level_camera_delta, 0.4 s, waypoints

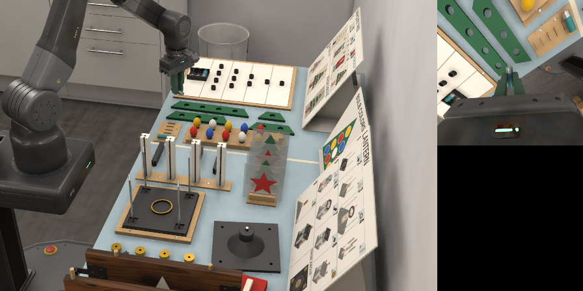R -111 959 1690, 0 100 0, -69 0 -73, 13. Base. Camera 1041, 1 57 82, 100 -2 0

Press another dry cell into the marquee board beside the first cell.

R520490600501548500487 B500500500
